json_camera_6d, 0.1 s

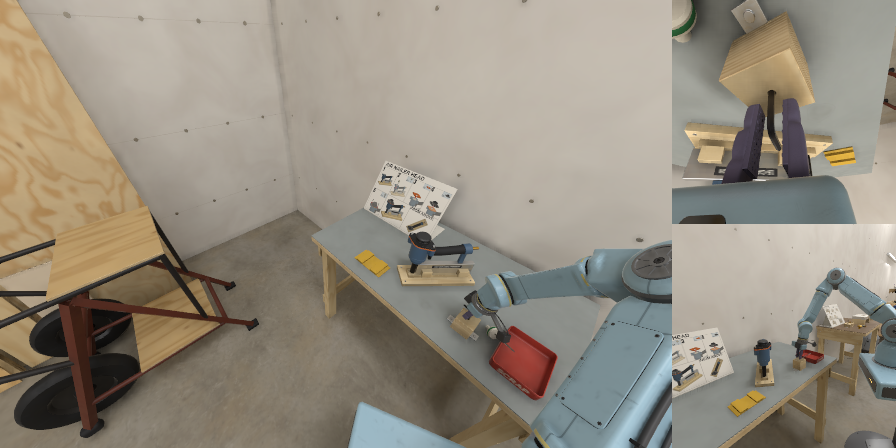R 436 302 741, -7 66 75, -89 30 -35, 18. Camera 1583, 0 -78 -63
{"arm": {"position": [0.436, 0.302, 0.741], "rotation": [0.457, 0.687, -0.565, -0.887, 0.299, -0.353], "gripper": 0.018}}

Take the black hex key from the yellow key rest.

{"arm": {"position": [0.436, 0.303, 0.741], "rotation": [0.645, 0.526, -0.555, -0.764, 0.409, -0.500], "gripper": 0.018}}
